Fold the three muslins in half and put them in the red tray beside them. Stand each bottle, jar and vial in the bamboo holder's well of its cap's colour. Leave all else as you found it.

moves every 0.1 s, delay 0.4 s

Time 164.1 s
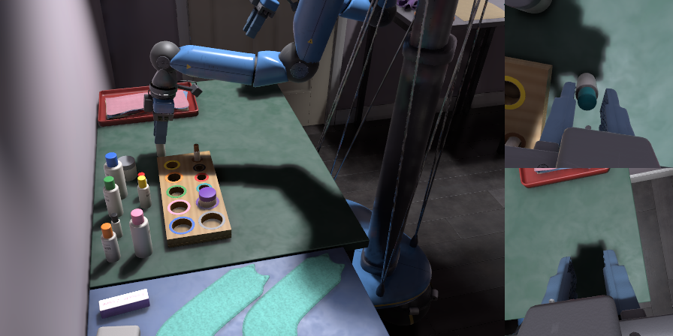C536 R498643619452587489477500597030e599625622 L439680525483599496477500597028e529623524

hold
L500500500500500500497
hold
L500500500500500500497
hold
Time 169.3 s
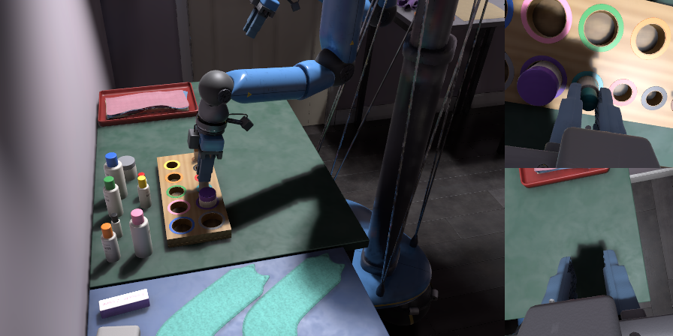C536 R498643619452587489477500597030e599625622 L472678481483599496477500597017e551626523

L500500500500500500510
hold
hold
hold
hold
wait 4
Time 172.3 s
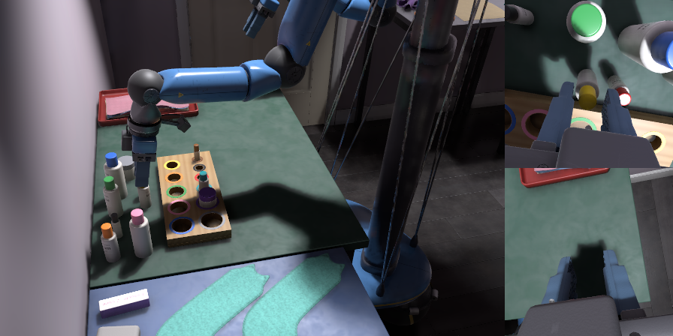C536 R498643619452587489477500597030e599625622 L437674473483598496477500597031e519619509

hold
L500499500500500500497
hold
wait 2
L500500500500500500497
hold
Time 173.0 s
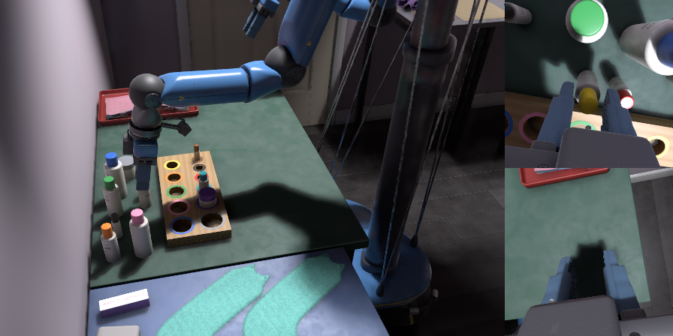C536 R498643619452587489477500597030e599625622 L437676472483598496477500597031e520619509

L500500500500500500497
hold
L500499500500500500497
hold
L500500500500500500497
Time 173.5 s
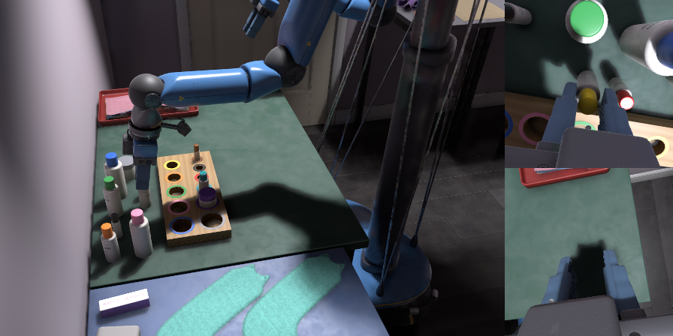C536 R498643619452587489477500597030e599625622 L437676472483598496477500597023e520619509

hold
L501500500500500500497
hold
hold
L500500500
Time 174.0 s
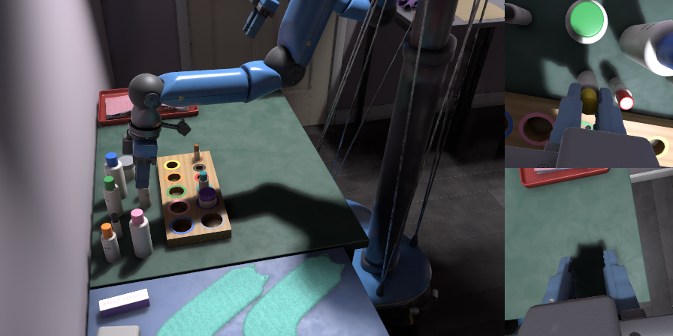C536 R498643619452587489477500597030e599625622 L437676472483598496477500597018e520619509

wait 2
L500496500
L500491500
L500485500
L502480502
L507479509
L514481517
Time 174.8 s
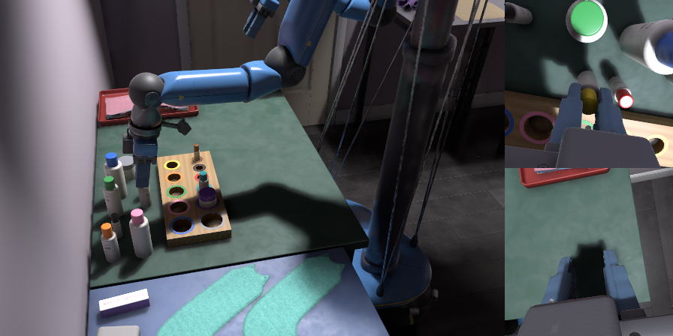C536 R498643619452587489477500597030e599625622 L437675472483598496477500597017e520619509

L521488524
L524495529
L519500533
L511500535
L505500536
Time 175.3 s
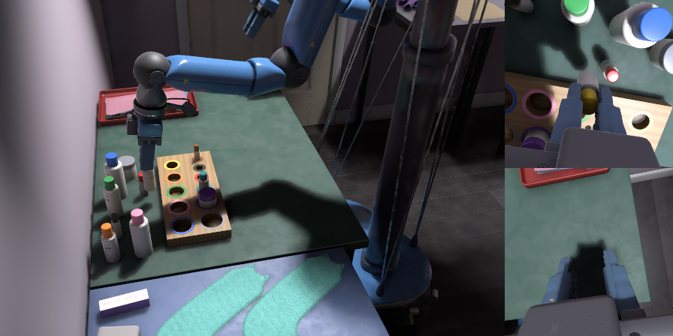C536 R498643619452587489477500597030e599625622 L441665478483598496477500597017e523621511

L501501534
L501504527
L501506520
L501507513
L501505507
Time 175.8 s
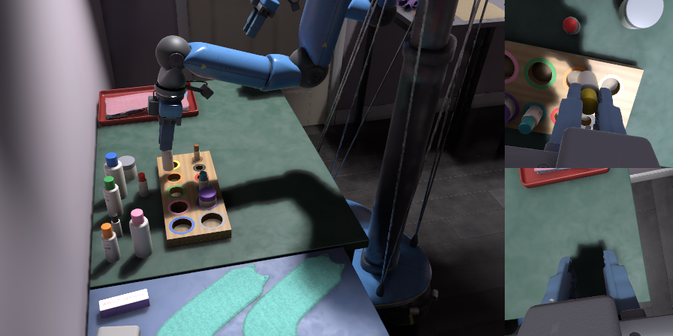C536 R498643619452587489477500597030e599625622 L449665496483598495477501597017e534624518

hold
L500501501
L500500500
hold
hold
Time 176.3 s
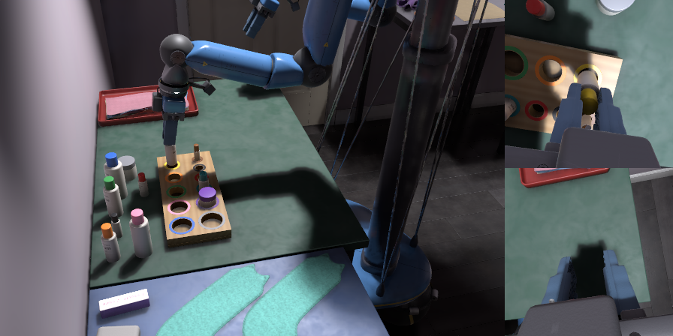C536 R498643619452587489477500597030e599625622 L449668504483598495477501597017e536625520

hold
L500500500
hold
L499501500
L500502500
L500503500
L500504500
L500504500
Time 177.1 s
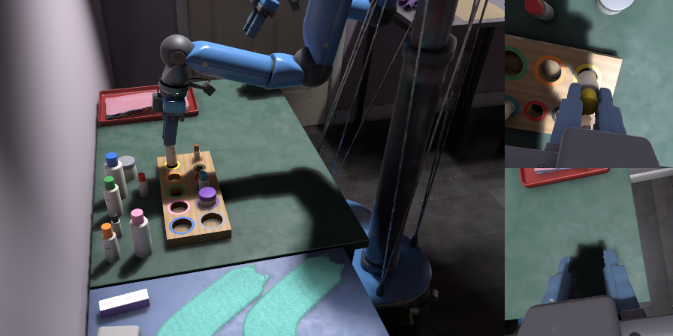C536 R498643619452587489477500597030e599625622 L449668504483598496477500597017e537625520

L501504500
L501505500
L500505500
L500505500
L500505500
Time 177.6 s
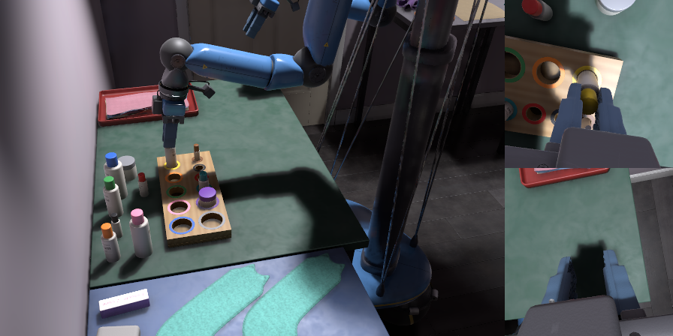C536 R498643619452587489477500597030e599625622 L449670504483598496477500597017e537625520

L500505500
L500505500
L500504500
hold
L500500500
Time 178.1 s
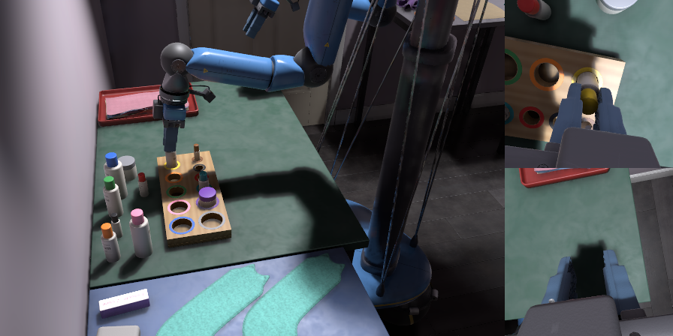C536 R498643619452587489477500597030e599625622 L449673504483598496477500597017e537625520

hold
hold
hold
hold
hold
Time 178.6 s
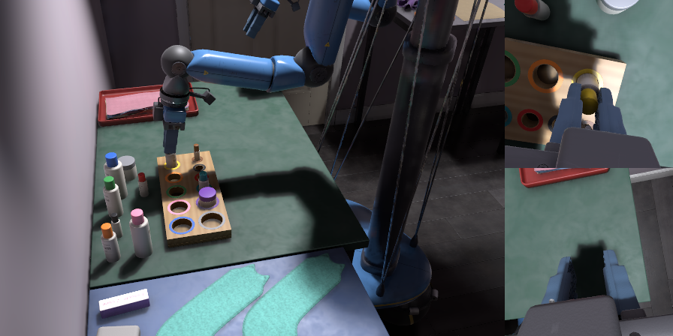C536 R498643619452587489477500597030e599625622 L449674504483598496477500597017e537625521

L501500501500500500510
hold
hold
L500500500
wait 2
L500497500
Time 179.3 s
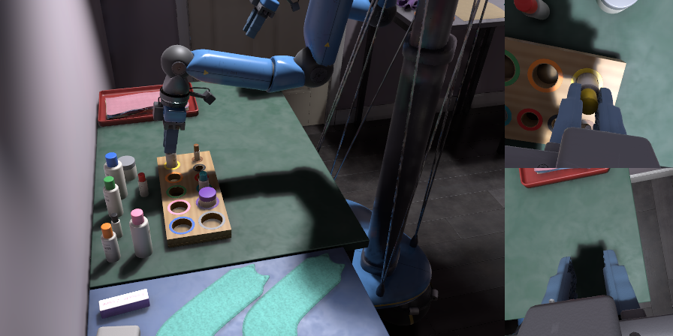C536 R498643619452587489477500597030e599625622 L449674504483598495477500597018e537625521

L500492500
L500487500
L500483500
L496484492
L487489480
L479495468500500500503
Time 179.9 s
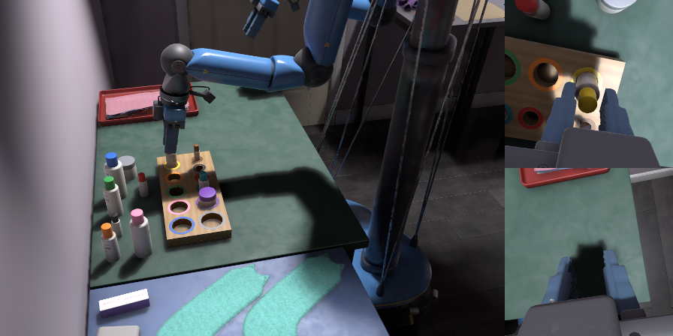C536 R498643619452587489477500597030e599625622 L449672505483598496477500597027e537625521

L474498460
L475504461
L480514469
L488520480
L495521492
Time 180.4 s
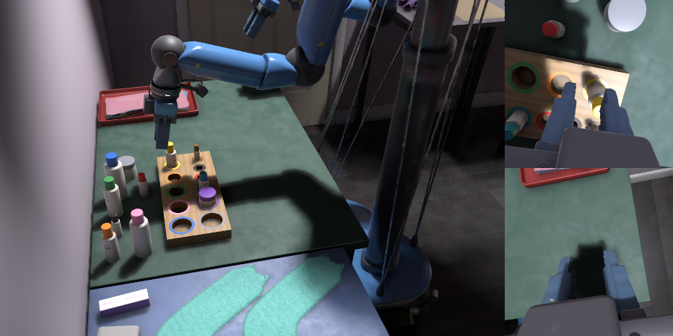C536 R499643620452587489477500597030e599625622 L444666497483598496477500597027e530623518

L500520499
L501517501
L500513500
L500508500
L500504500
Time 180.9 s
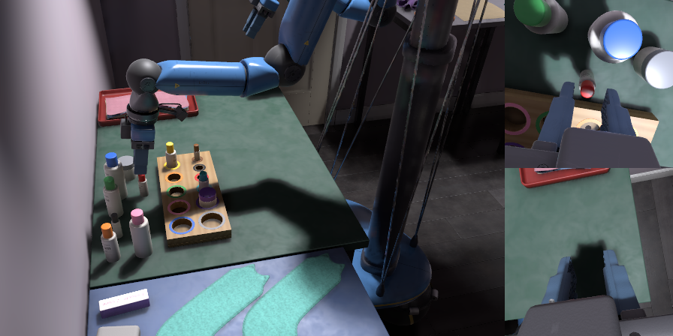C536 R498643619452587489477500597030e599625622 L435673482483599496477500597030e520620512

hold
hold
L501500500501500500497
hold
hold
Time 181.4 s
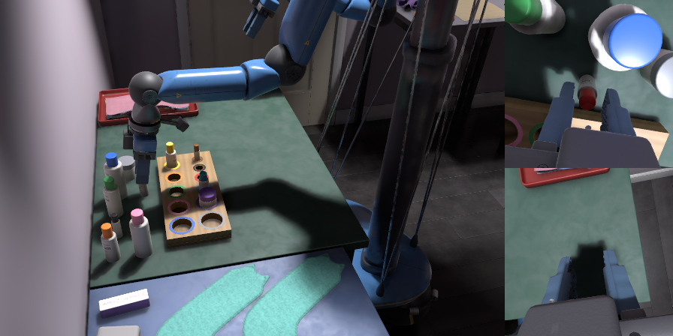C536 R498643619452587489477500597030e599625622 L435680483483598496477500597030e520620512

hold
hold
L500499500500500500497
hold
L500500500500500500497
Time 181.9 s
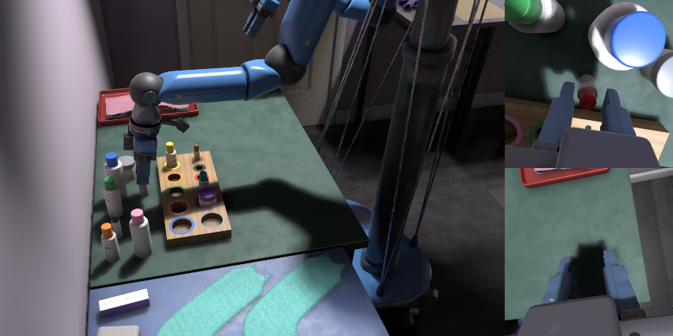C536 R498643619452587489477500597030e599625622 L435680483483598496477499597030e520620512

hold
L500500500500500500497
hold
L500499500500500500497
hold
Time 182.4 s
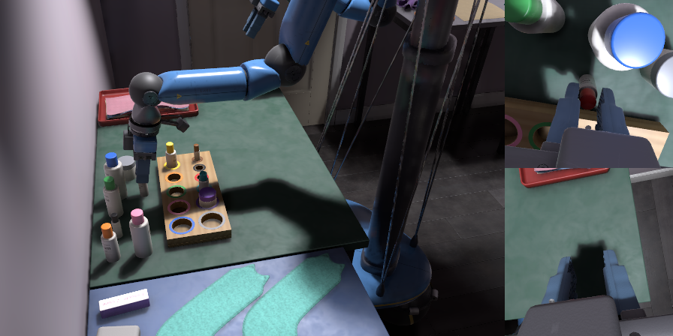C536 R498643619452587489477500597030e599625622 L435680483483598496477499597021e520620512

L500500500500500500497
hold
hold
hold
hold
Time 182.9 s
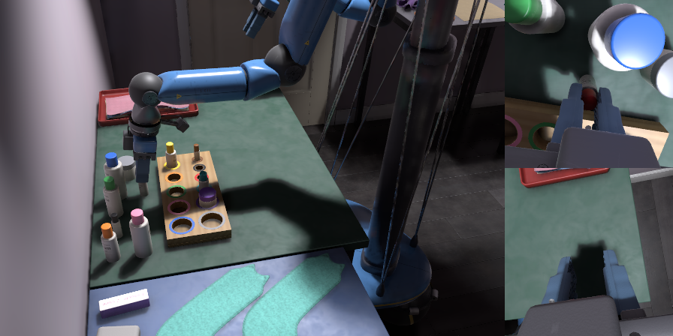C536 R498643619452587489477500597030e599625622 L435680483483599497477499597015e520620512

L500495500
L501490500
L501485500
L503481501
L512479503
L522481506
L530489508
L534496509
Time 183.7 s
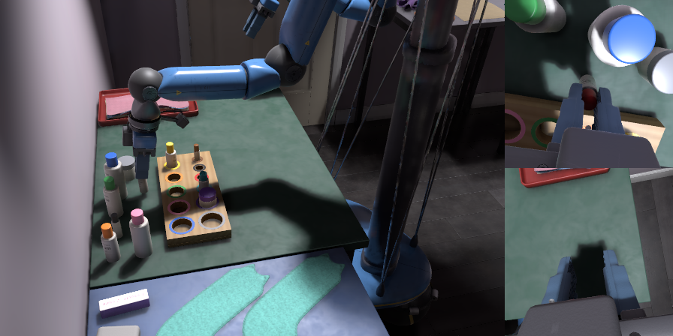C536 R498643619452587489477500597030e599625622 L435676483483599497477499597015e520620512

L537500510
L538500511
L537501510
L533501509
L526504507
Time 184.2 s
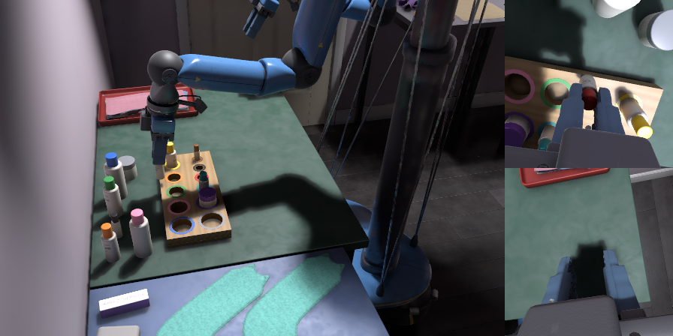C536 R498643619452587489477500597030e599625622 L448669486483598496477500597015e531623516

L519507505
L512507503
L507505502
L503503501
hold
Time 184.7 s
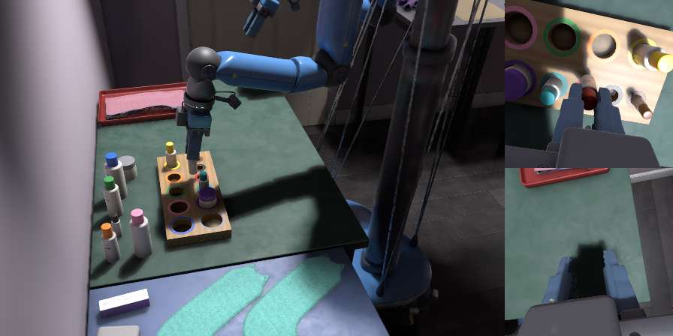C536 R498643619452587489477500597030e599625622 L466669491483598496477499597015e549626522

hold
hold
L500500500
hold
L500501499
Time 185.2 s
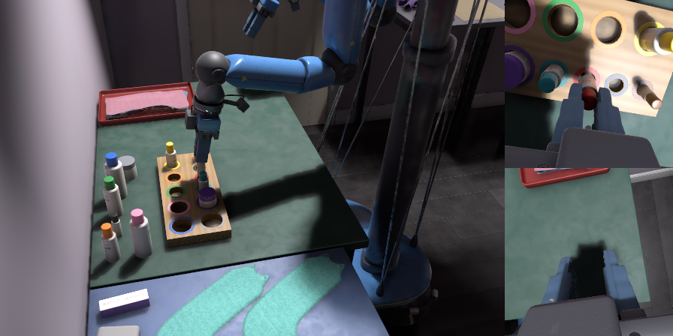C536 R498643619452587489477500597030e599625622 L470672492483599497477499597015e553626524

L500503499
L500504500
L500504500
L500504500
L500504500
L500505500
L500505500
L500505500
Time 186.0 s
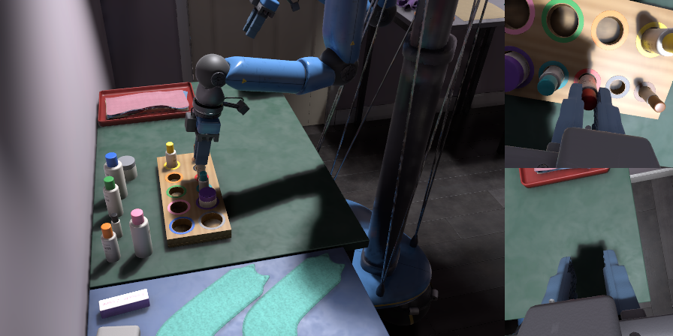C536 R498643619452587489477500597030e599625622 L470674492483599497477499597015e553626524

L500505500
L500505500
L500505500
L501504501
L500500500
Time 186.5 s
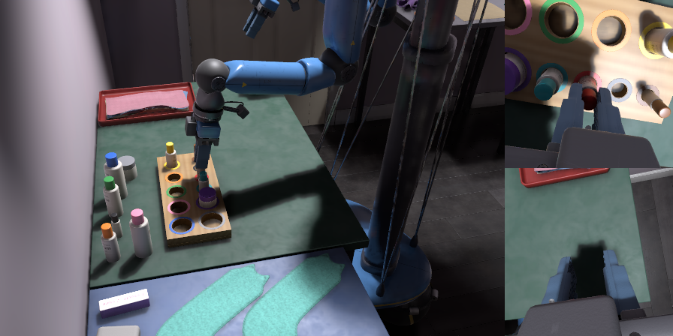C536 R498643619452587489477500597030e599625622 L470676492483599497477499597015e553626524

hold
hold
hold
hold
hold
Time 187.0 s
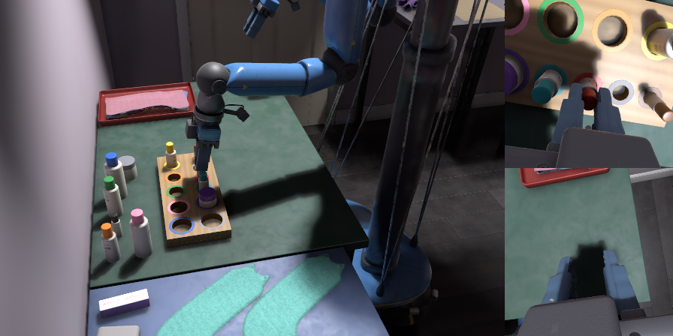C536 R498643619452587489477500597030e599625622 L470678492483598496477500597015e553625524

L500500500500500500510
hold
hold
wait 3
L501499501
L501497501
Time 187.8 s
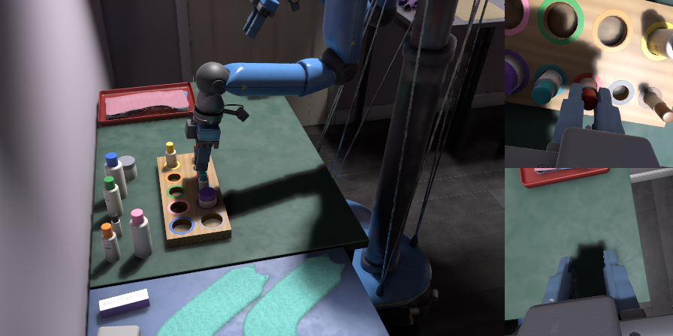C536 R498643619452587489477500597030e599625622 L470678491483599496477500597019e553626524

L500495500
L500492500
L500488500
L499484500
L498481500500500501532
L489480502499500502500
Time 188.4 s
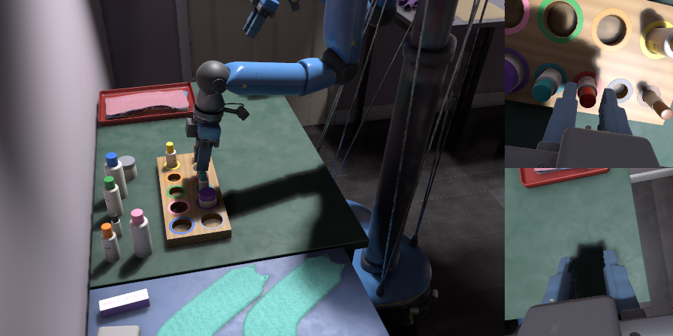C536 R498643619452587489477500597030e599625622 L470677492483599496477500597025e553626524

L476482505499500503500
L465488507499500504500
L457495508499500504500
L450499509499500505500
L447500509499500505500
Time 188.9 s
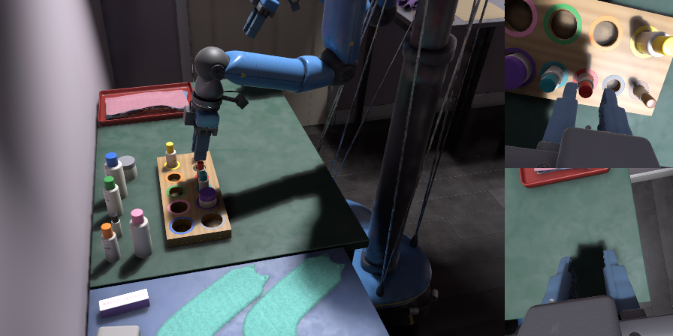C536 R498643619452587489477500597030e599625622 L468668492482598496477500597025e551626523

L448500509499500505500
L452499509499500505500
L459502508499500504500
L467507506499500504500
L477516504499500503500
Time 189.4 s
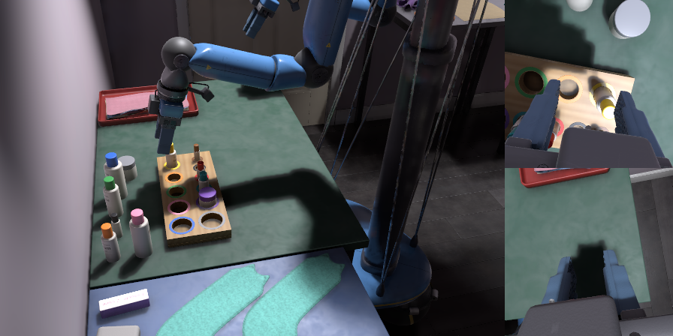C536 R498643619452587489477500597030e599625622 L443665497474596494477500597057e535624519

L485524503
L492526501500500501500
L498523500
L501519500
L501515500
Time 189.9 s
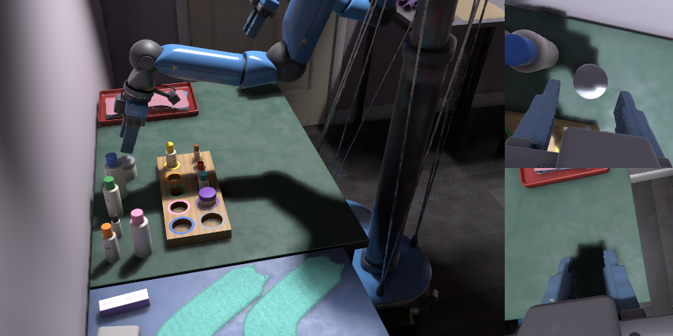C536 R498643619452587489477500597030e599625622 L423669501468594492477500597057e520621518

L500512500
L500509500
L500506500
L501504500
hold
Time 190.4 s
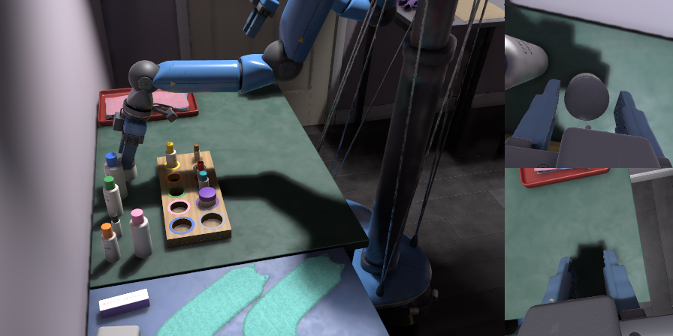C536 R498643619452587489477500597030e599625622 L421681501467594492477500597057e519620518

hold
L500500500500500500497
hold
hold
L500499500500500500497
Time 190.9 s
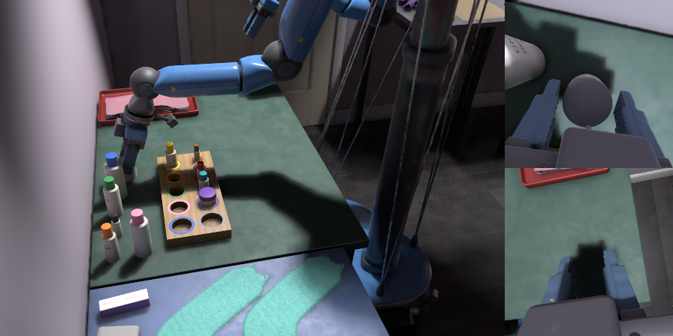C536 R498643619452587489477500597030e599625622 L421684501467594492477500597057e519620518

hold
L500499500500500500497
hold
L500500500500500500497
hold
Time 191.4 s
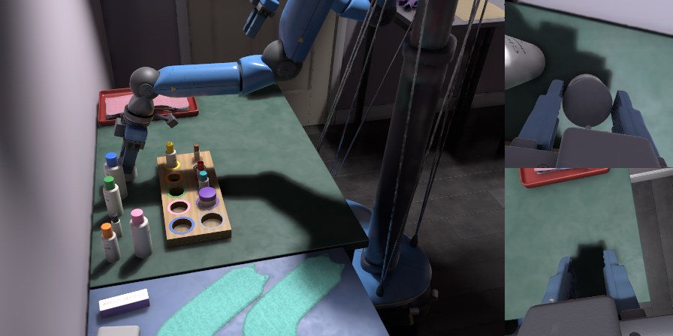C536 R498643619452587489477500597030e599625622 L421684501467594492477500597051e519620518

L500500500500500500497
hold
L500500500500500500497
L500500500500500500497
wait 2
L500497500500500500497
L501493500
L501489500
L501485499
L504480497
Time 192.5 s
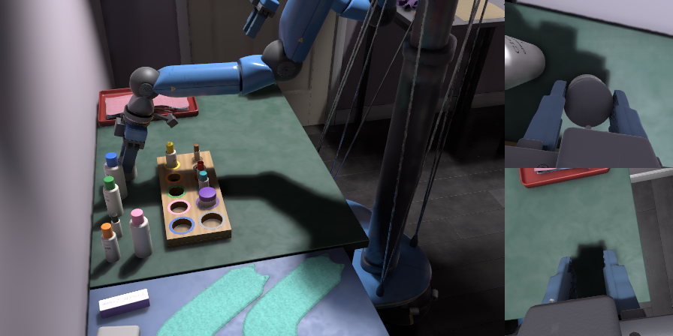C536 R498643619452587489477500597030e599625622 L421684501467594492477500597046e519620518

L510479494
L521485489
L531492483
L535496477
L534498473
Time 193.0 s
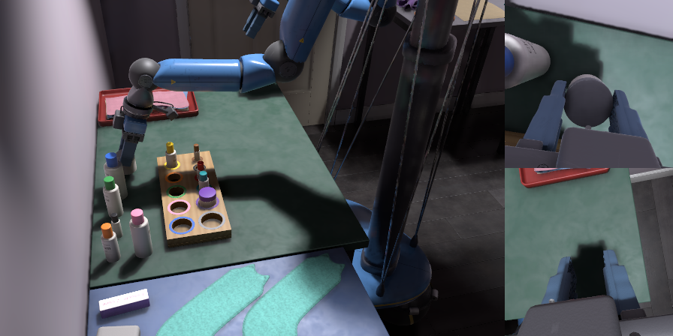C536 R498643619452587489477500597030e599625622 L421677500467594492477500597046e520620518

L531500470
L527501466
L525500464
L525500463
L526500463
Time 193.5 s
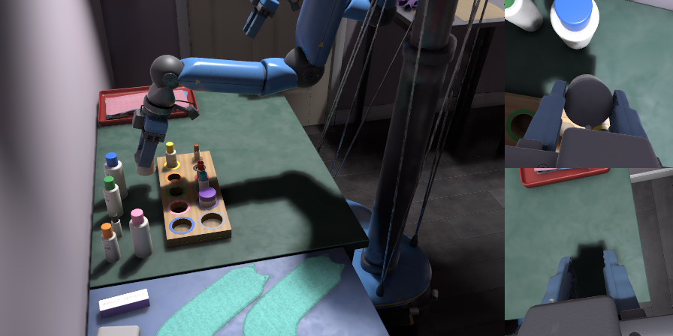C536 R498643619452587489477500597030e599625622 L437673490467594492477500597046e533624518

L527499463
L527499463
L527500464
L530500472
L532500482
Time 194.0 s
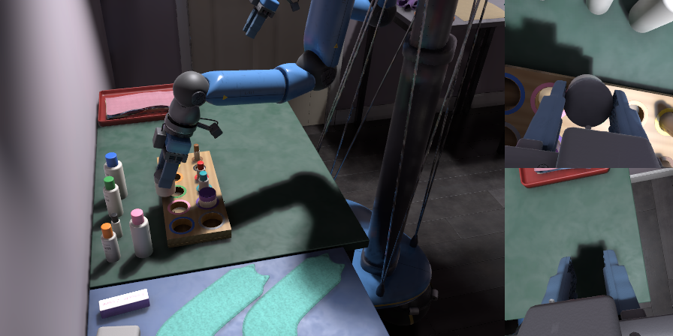C536 R498643619452587489477500597030e599625622 L451673470467594492477500597046e539625516

L531501491
L528501496
L521504498
L514506498
L508506499
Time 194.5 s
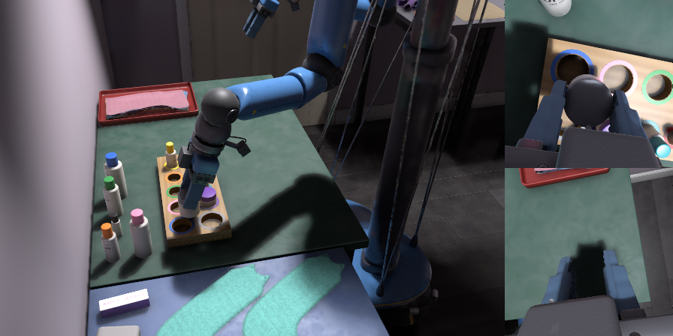C536 R498643619452587489477500597030e599625622 L467673454467594492477500597046e543625515

L505504499
hold
hold
L500500500
hold
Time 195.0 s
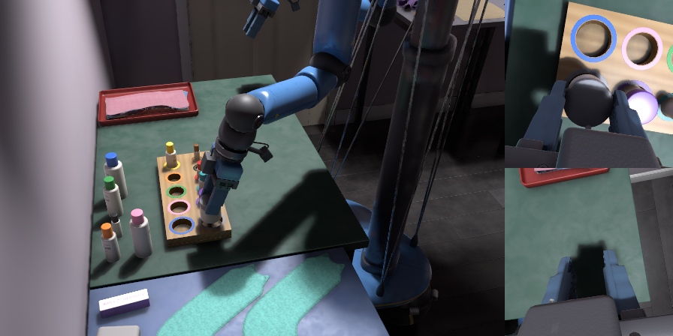C536 R498643619452587489477500597030e599625622 L478675453467594492477500597046e547625519

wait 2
L499500501
L499501501
L500503500
L501503500
L500503500
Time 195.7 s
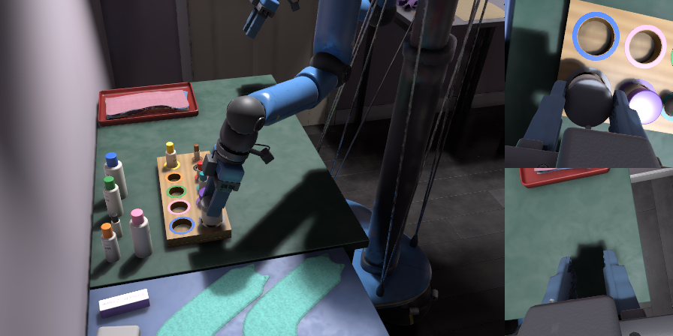C536 R498643619452587489477500597030e599625622 L478676452467594492477500597046e547625519

L500504500
L500504500
L500505500
L500505500
L500505500
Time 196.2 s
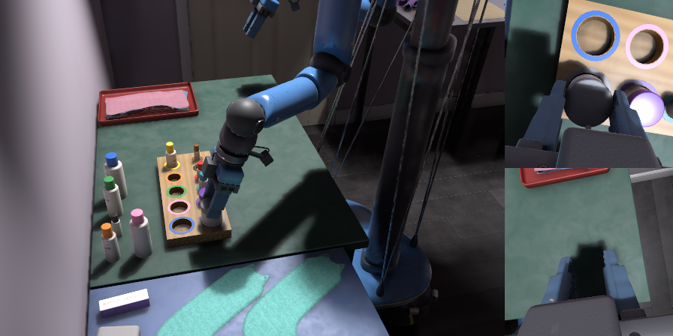C536 R498643619452587489477500597030e599625622 L478678452467594492477500597046e547625519

L500505500
L500505500
L501504500
hold
L500499500
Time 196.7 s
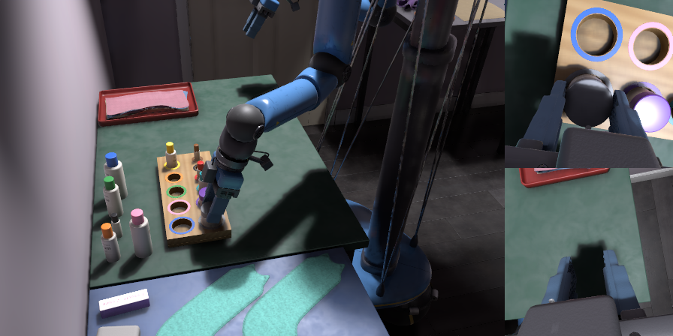C536 R498643619452587489477500597030e599625622 L478681452467594492477500597046e547625519

hold
hold
hold
hold
hold
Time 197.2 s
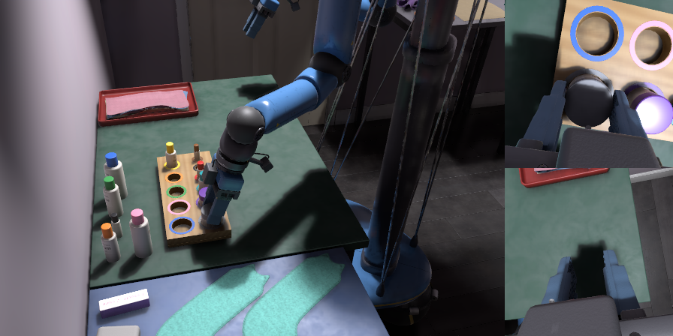C536 R498643619452587489477500597030e599625622 L478682452467594492477500597046e547625519

L501500500500500500508
hold
hold
hold
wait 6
L500499501
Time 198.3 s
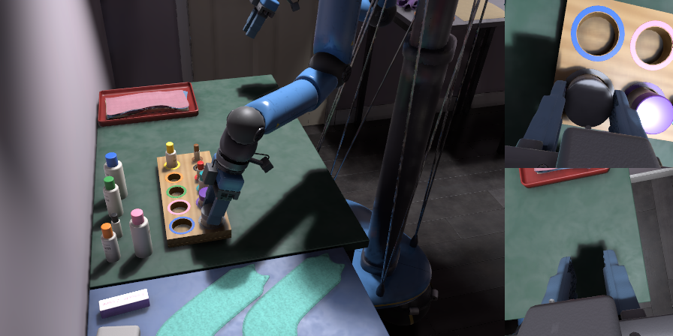C536 R498643619452587489477500597030e599625622 L478682452467594492477500597046e547625519

L500497501
L500494500
L500491500
L500487500
L500484500
L500481500
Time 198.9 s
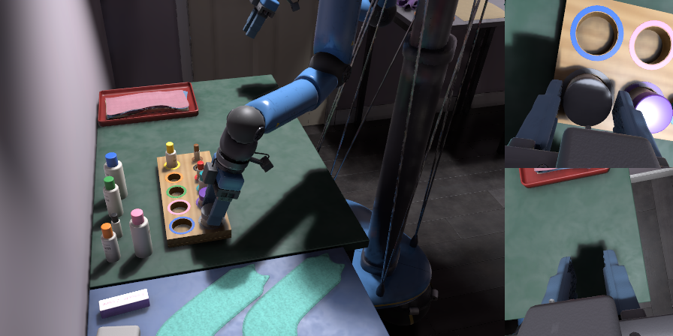C536 R498643619452587489477500597030e599625622 L478681453467594492477500597054e547625520

L500478500
L497474499
L493469496500500498500
L486473493501500496497
L480483490502500495500
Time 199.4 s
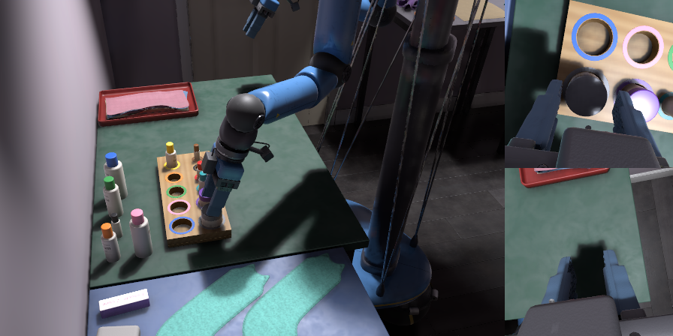C536 R498643619452587489477500597030e599625622 L478674453467594492477500597054e547625519

L473492486502500493500
L466497482502500491500
L461499480502500490497
L458499479502500490500
L459499480502500491497
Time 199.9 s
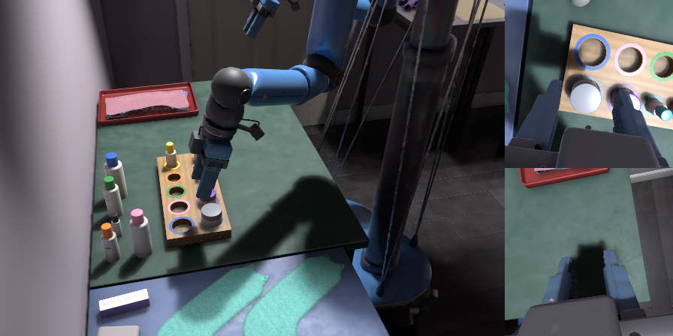C536 R498643619452587489477500597030e599625622 L472660450471596493477500597054e540624512

L463500481502500493500
L473503485501500495497
L485507492501500497500
L494510498500500499496
L499512499
